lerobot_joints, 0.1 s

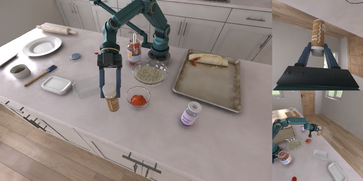R joints 16 39 58 45 45 -60, 503 -56 199, 75 30 -59, -38 92 -1, 43. Camera 728 135 558, -59 -25 -77, -37 93 -2
{"j1.pos": 16.2, "j2.pos": 39.1, "j3.pos": 58.2, "j4.pos": 44.5, "j5.pos": 45.5, "j6.pos": -60.1, "grip.pos": 53}

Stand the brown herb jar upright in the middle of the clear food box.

{"j1.pos": 26.8, "j2.pos": 39.6, "j3.pos": 57.0, "j4.pos": 48.4, "j5.pos": 52.4, "j6.pos": -67.7, "grip.pos": 41}
